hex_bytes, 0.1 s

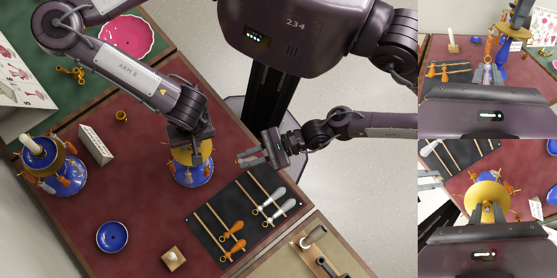R -29 1155 385, 0 100 0, -96 0 -28, 25. L 112 1227 361, -92 31 -26, -30 -10 95, 17. Base. Camera 1387, 1 95 33, 100 -2 0

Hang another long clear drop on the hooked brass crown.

800800800800800800FFF84D8297E97BA8CB822FF2800800800
